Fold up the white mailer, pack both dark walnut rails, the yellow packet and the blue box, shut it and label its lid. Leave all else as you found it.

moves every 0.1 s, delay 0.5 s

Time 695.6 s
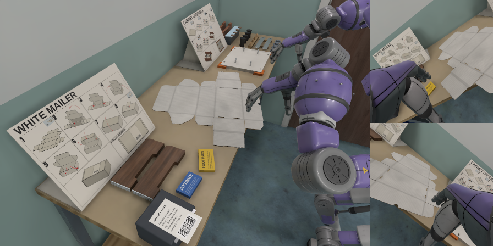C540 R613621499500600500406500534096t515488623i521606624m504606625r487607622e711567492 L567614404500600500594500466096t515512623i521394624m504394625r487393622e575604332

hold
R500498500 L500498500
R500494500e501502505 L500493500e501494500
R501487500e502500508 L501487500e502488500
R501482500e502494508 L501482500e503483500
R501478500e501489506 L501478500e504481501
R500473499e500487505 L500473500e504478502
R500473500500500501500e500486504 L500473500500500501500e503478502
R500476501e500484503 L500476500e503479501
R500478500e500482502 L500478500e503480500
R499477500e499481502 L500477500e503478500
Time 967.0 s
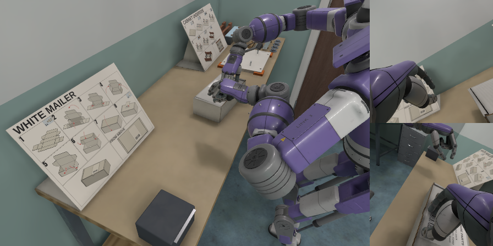C540 R554641482509599492440499420037t515520624i521572625m504572624r488573621e631582527 L528623431446577535571564471000t515457623i521429625m507455562r490457555e546607335

R500482501
R501479503500501500500m501500499
R510479517500506499500m501499498
R519481532499511499500
R524482541499514499500
R526482543499515499500
R525482542498515499500
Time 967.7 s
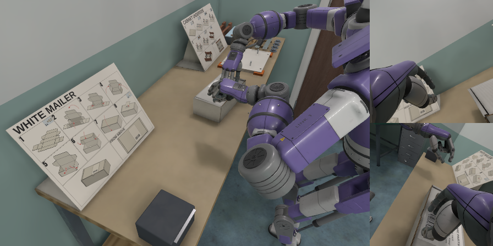C540 R554636482510599493440500420038t515520624i521572625m503575627r488574621e631580527 L528623431446577535571564471000t515457623i521429625m507455562r490457555e546607335

R524482543498516499500
R524482544499516499500
R525482543499515498500
R525482543499515498500
R523484539499514499500
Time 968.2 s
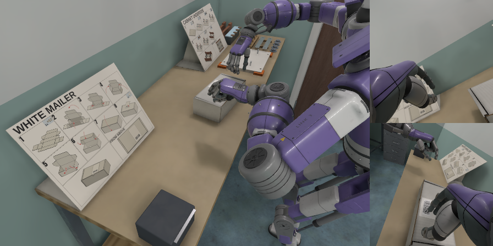C540 R564626499509599489425500434038t515520624i521572625m504573625r488574621e647574530 L528623431446576535571564471000t515457623i521429625m507455562r490457555e546607335

R515489526499509499500
R506496509
R500500501
R499501500501500500500
R500500500
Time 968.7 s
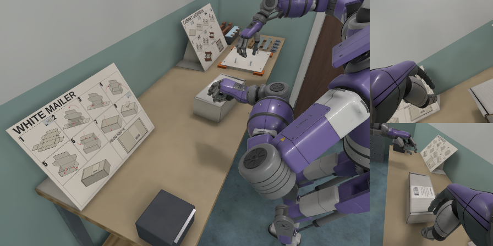C540 R576617521507599485410500457038t515520624i521572625m504573625r488574621e664567528 L528623431446577535571564471000t515457623i521429625m507455562r490457555e546607335

hold
hold
hold
hold
R499500499
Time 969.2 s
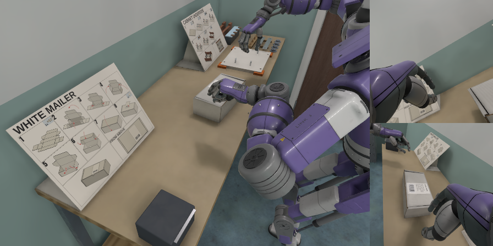C540 R579615525506599484407500462038t515520624i521572625m504573625r488574621e668565527 L528623431446577535571564471000t515457623i521429625m507455562r490457555e546607335

hold
hold
hold
hold
hold
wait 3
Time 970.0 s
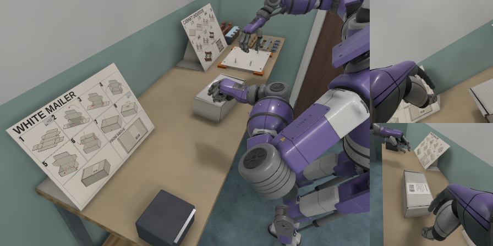C540 R579615525507599484407500462038t515520624i521572625m504573625r488574621e668565527 L528623431446577535571564471000t515457623i521429625m507455562r490457555e546607335

hold
hold
hold
hold
hold
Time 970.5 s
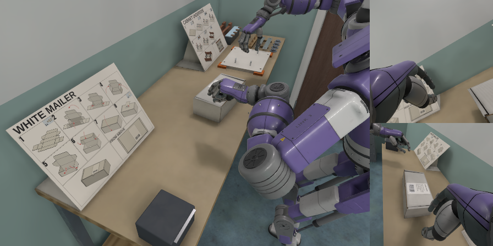C540 R579615525507599484407500462038t515520624i521572625m504573625r488574621e668565527 L528623431446577535571564471000t515457623i521429625m507455562r490457555e546607335

hold
hold
hold
hold
hold
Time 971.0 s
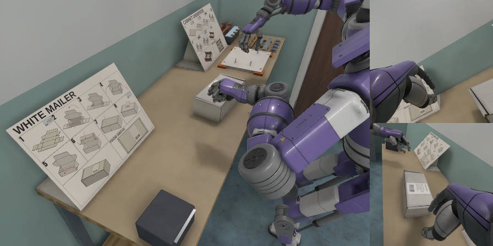C540 R579615525507599484407500462038t515520624i521572625m504573625r488574621e668565527 L528623431446577535571564471000t515457623i521429625m507455562r490457555e546607335

done
